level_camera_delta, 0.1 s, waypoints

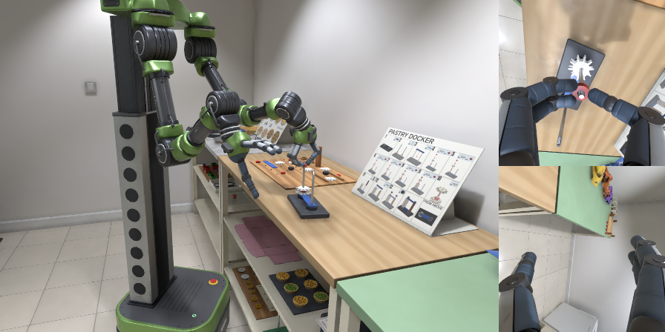R 40 256 871, 60 45 -66, 31 -89 -33, 126, tips 0 -75 146, 12 74 147, -12 74 147. L 204 337 1239, 3 100 2, 91 -3 41, 13, tips 0 16 129, 12 -14 130, -12 -14 130. Base. Camera 482, 0 26 96, 100 -1 0

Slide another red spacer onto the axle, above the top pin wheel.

R500500500500500500500i500500500m500500500 L499504500500500500497t500498500i500502500m500503499 B500500500
